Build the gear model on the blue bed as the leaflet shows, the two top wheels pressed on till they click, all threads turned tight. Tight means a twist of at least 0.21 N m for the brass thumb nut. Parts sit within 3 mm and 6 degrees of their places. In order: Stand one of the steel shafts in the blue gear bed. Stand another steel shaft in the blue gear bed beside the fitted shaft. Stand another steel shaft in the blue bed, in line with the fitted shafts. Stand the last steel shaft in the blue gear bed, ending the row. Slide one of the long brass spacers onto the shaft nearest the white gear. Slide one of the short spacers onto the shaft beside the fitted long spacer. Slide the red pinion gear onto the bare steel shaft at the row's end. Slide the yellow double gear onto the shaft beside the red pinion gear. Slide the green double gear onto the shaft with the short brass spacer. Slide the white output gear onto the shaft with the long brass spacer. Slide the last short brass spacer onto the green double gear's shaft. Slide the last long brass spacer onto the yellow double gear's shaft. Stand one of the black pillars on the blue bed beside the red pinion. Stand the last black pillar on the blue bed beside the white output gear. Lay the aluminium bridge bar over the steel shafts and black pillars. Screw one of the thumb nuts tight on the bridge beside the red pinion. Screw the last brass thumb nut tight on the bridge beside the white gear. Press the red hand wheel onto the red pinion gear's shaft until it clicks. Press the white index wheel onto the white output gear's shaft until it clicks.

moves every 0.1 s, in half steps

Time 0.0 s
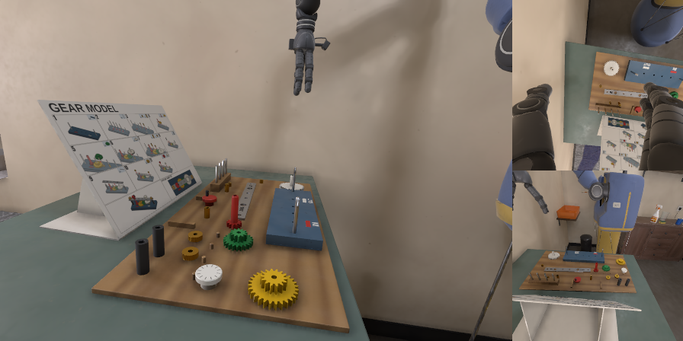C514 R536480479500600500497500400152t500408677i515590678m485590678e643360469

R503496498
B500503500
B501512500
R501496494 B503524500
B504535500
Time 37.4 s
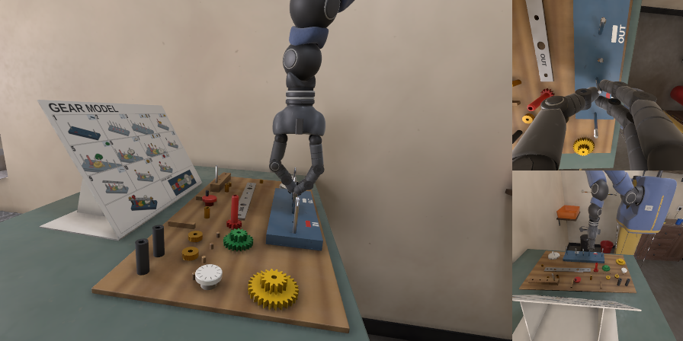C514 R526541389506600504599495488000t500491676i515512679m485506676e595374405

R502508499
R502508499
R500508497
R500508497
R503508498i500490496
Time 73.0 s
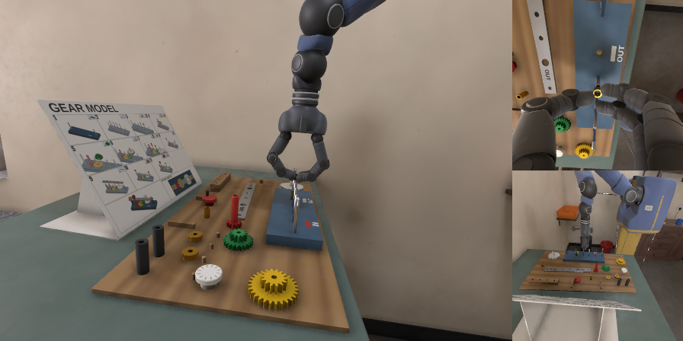C514 R528541400500600500599500488003t500485659i515513661m485508659e614387417

R503502505
R502504503
R501506502
R502508499
R502506499
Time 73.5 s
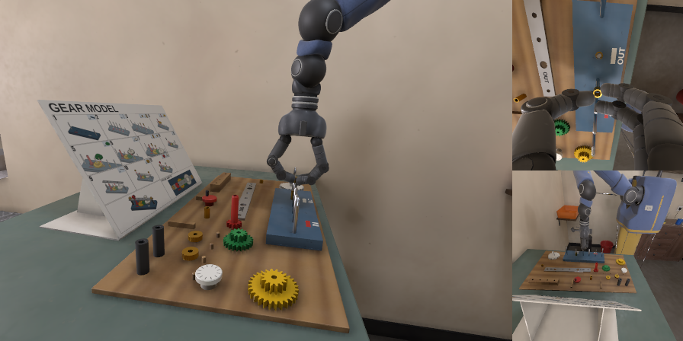C514 R529543401500600500599500488003t500485659i515513661m485508659e614389418

R502506499
R502506499
R503506498
hold
hold
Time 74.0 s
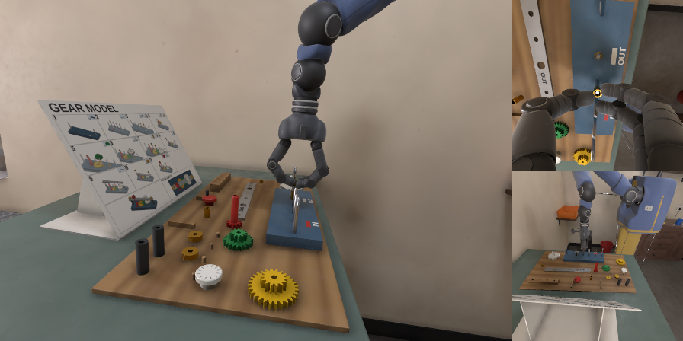C514 R529545401500600500599500488003t500485659i515513661m485508659e613390419

R500496497
hold
R502502499
R502512499
R502526499
R502536499
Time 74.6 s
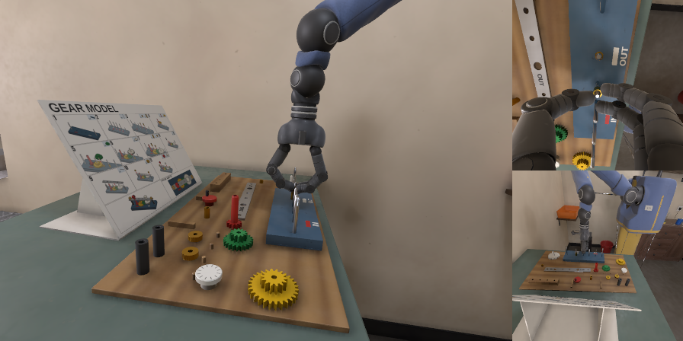C514 R529549401500600500599500488003t500485659i515513661m485508659e612392420

R500540497
R500538497i500495498
R502530496
R503520498e489520508
R503512498t500502499i500497498
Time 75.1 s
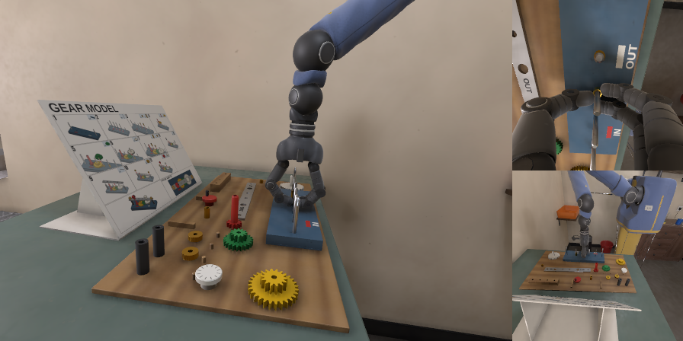C514 R529558401500600500599500488003t500485659i515513661m485508659e609400424

Rt500501500i500499500
Rt500499500i500501500m500501500
Rt500497500i500503500m500503500
Rt500496500i500504500m500505500
Rt500493500i500506499m500510500
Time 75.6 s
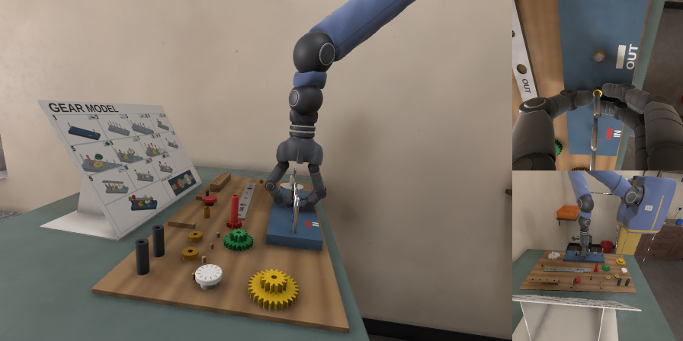C514 R529559401500600500599500488010t500481659i515516661m485511659e608400424

Ri500506500m500511501
Rm500509501
Ri500503500
hold
Ri500500499m500501500
hold
Rt500501500
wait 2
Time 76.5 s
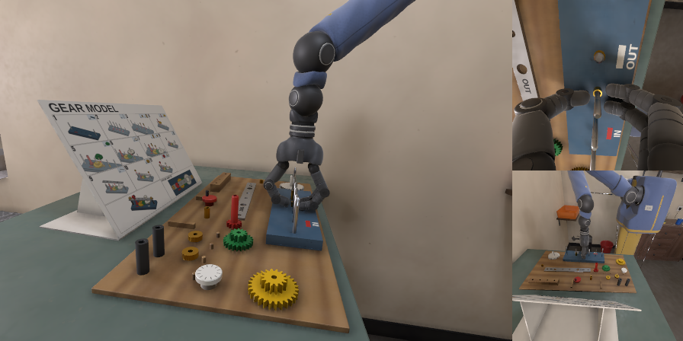C514 R529559401500600500599500488022t500477659i515521660m485521660e608400424

R500482497
R500460497
R502432499
R499414496
R481406487
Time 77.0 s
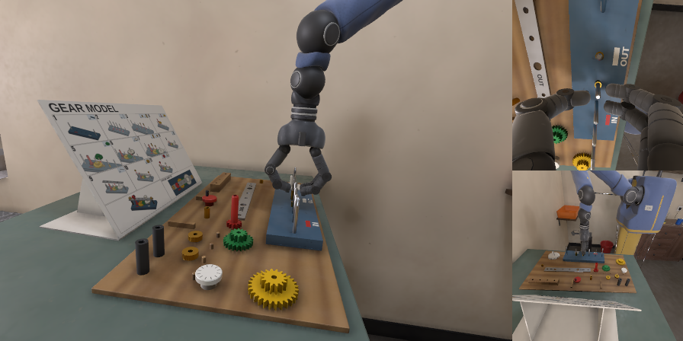C514 R528546401499600500599501488022t500477659i515521660m485521660e613391420

R457416474t500497500i500503500m500503500e483460473
R433450464e454498494
R421484458e430524506
R420506456e415524502
R421512458
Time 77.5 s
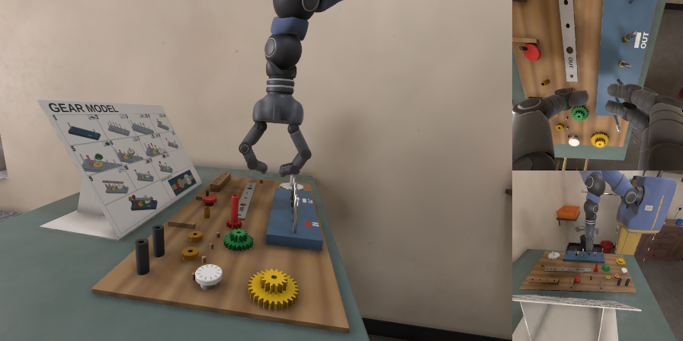C514 R511536392500600500599500488027t500474659i515524660m485524660e599388416

R425512457e419526497
R432514460e428528495
R440514464e433520489
R456514473
R471514484
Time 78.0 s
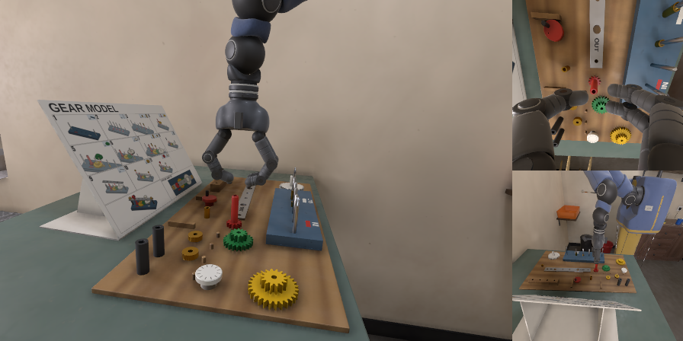C514 R494541383501600501599499488027t500474659i515524660m485524660e579391412

R490512493
R498508497
R503504498
R503502498
R502500499
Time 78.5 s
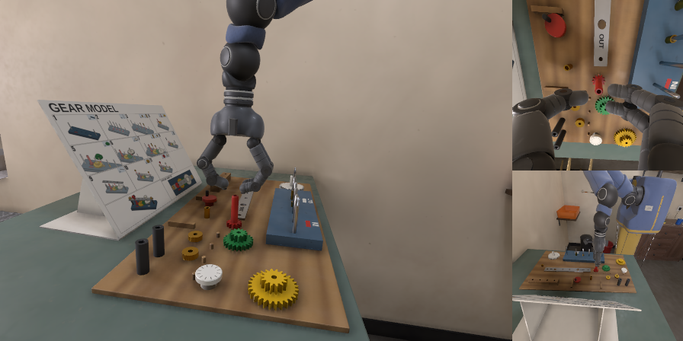C514 R492543382500600500599500488027t500474659i515524660m485524660e577392412

hold
hold
hold
R502508496
R504520495
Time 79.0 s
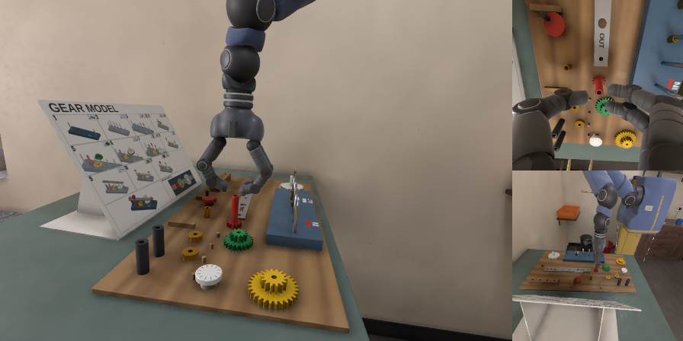C514 R492545382500600500599500488027t500474659i515524660m485524660e576393412

R502530496
R503532498
R502526499
R502516499
R502506499
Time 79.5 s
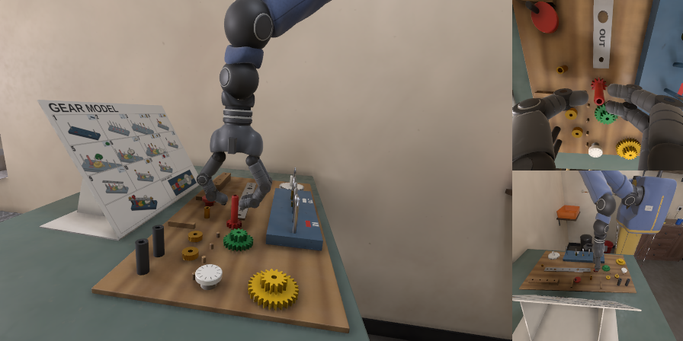C514 R492553382500600500599500488027t500474659i515524660m485524660e573397413

hold
hold
Rt500507500i500495500m500495500
hold
Ri500495500m500495500
Rt500503500i500495500m500495500
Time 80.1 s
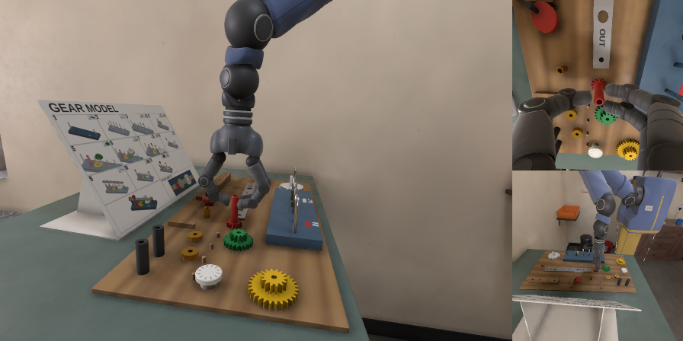C514 R492553382500600500599500488017t500481659i515520660m485520660e573397413

Rt500502500i500495500m500495500
Rt500502500i500495500m500495500
Rt500503499i500495500m500495500
Rt500504499i500495500m500495500
Rt500504500i500495500m500495500
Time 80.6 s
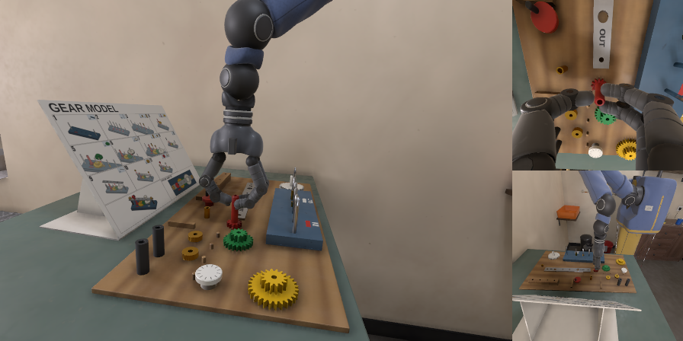C514 R492553382500600500599500488007t500484659i515513660m485513660e573397413

Rt500504500i500495500m500495500
Rt500498500i500501500m500495500
Rt500501499i500499499m500499499
Rt500503497i500497498m500499498
Rt500503498i500498499m500501499
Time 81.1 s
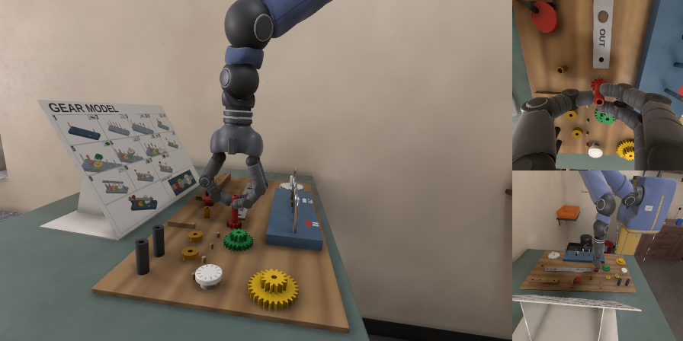C514 R492553382500600500599500488004t500485659i515512660m485510660e573397413

Rt500503498i500497499m500499499
Rt500503499m500498499
hold
hold
R507484495
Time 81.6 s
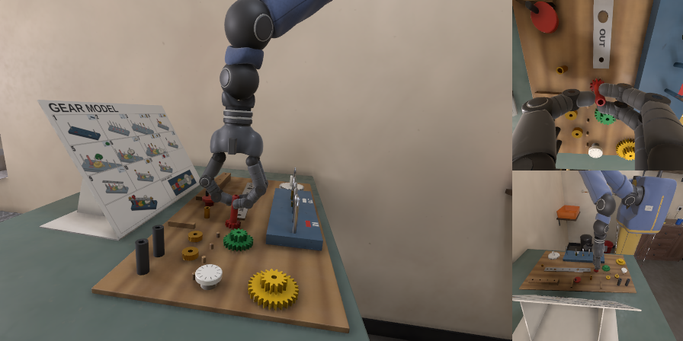C514 R492553382500600500599500488002t500486658i515511660m485510660e573397413

R514468495
R533452491
R553442484
R568436481e579500527
R574438479t500503499i500496498m500497499
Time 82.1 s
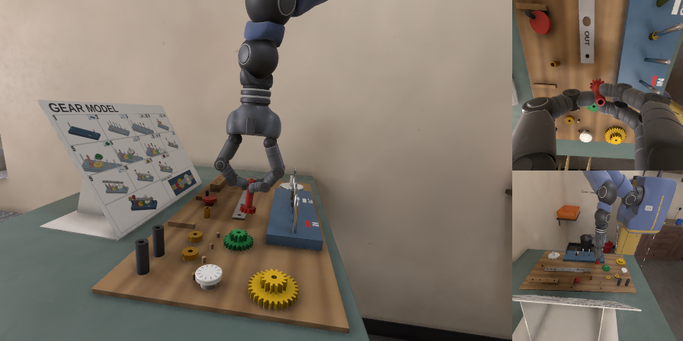C514 R502540380499600500599501488002t500486658i515511660m485510660e587393416

R575442481
R572444480
R566448480e573512519
R560454481
R551468486
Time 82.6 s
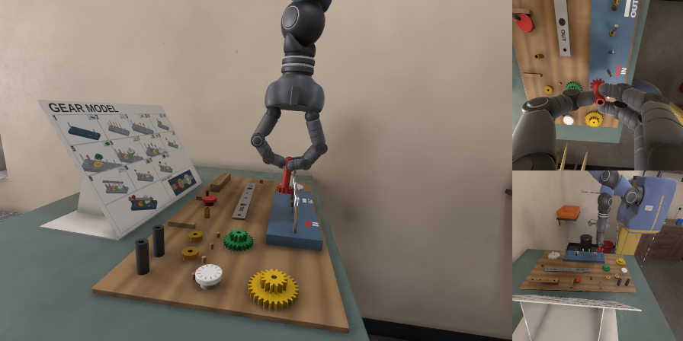C514 R520527375499600500599501488002t500486658i515511660m485510660e609394421

R535482490
R520494493
R509502496
R505504497
R503504498
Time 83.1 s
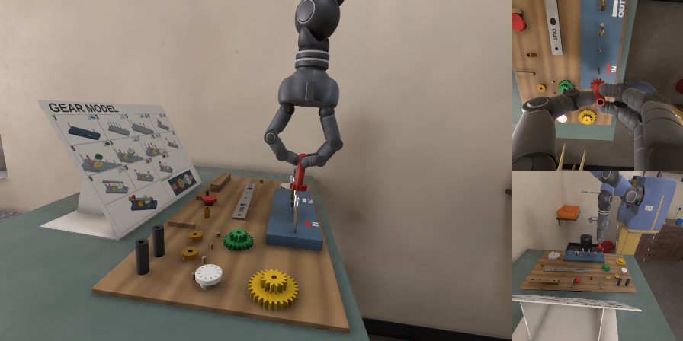C514 R525526374500600500599500488002t500486658i515511660m485510660e612394421

R502502499
hold
R500498497
hold
hold
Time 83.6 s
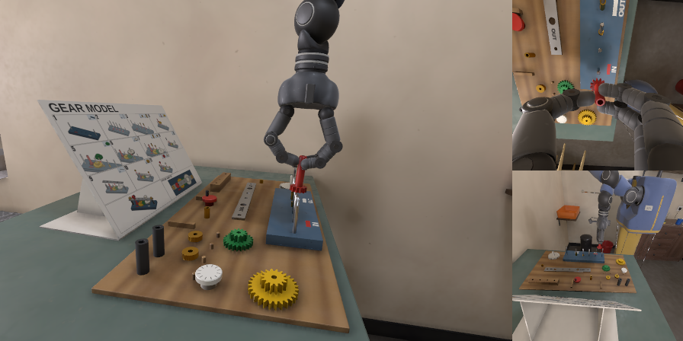C514 R525527374500600500599500488002t500486658i515511660m485510660e612394421

hold
R503498500
R502500506499500498500
R501502509
R501502509500500497500
R503500508
